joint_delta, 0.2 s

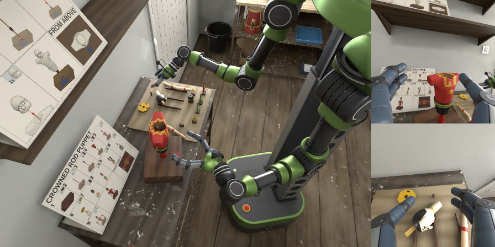R joints 35 6 97 49 -73 61, 598 -459 890, 64 -30 -71, -41 -91 0, 70, tips 0 -44 145, 12 43 147, -12 43 147. L joints 16 -10 114 99 -90 5, 520 126 1094, 80 -56 22, -57 -82 -2, 102, tips 0 60 145, 12 -59 147, -12 -59 147. Torso joints 636. Base. Camera 560 616 1877, -7 -60 -80, -99 15 -4

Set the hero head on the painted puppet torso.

R543509542517421500501t500500500i500501500m500500500 L455528490458493410478t500488500i500512500m500512500 B500500500
